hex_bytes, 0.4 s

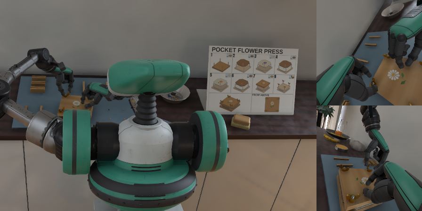R -160 1112 1454, -50 87 1, -71 -42 56, 0, tips 15 36 124, 16 58 125, 6 44 75, -10 40 66, -22 39 59. L -248 1097 1511, 11 99 -9, -57 -2 -82, 13, tips 18 -28 125, 15 -67 125, 7 -45 64, -10 -43 58, -22 -42 52. Base. Camera 1184, 7 60 80, 99 -12 0

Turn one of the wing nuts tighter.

800800800800800800D138008008008008008008008008008008008008008008007FE8037C5800800800D247F180680180180C7FF7FA80785280281D83780581382A800800800
